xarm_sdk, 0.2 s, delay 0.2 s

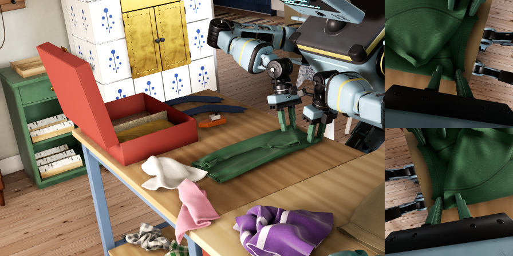R 348 -39 17, 7 24 -97, 100 1 7, 30. L 343 95 17, 7 -24 -97, -100 -1 -7, 30. Base. Camera 1464 1417 791, -42 -83 -38, -86 49 -11
right.set_servo_cartesian([348.0, -38.6, 16.7, 175.7, -13.6, 91.4])
right.set_gripper_position(232)
left.set_servo_cartesian([343.2, 95.0, 16.7, -175.7, -13.7, -90.6])
left.set_gripper_position(229)
base.move(0.0, 0.0, 0.0)

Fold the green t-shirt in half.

right.set_servo_cartesian([352.0, -38.7, 13.6, 175.4, -13.5, 91.5])
right.set_gripper_position(167)
left.set_servo_cartesian([346.6, 95.7, 14.7, -175.6, -13.7, -90.6])
left.set_gripper_position(164)
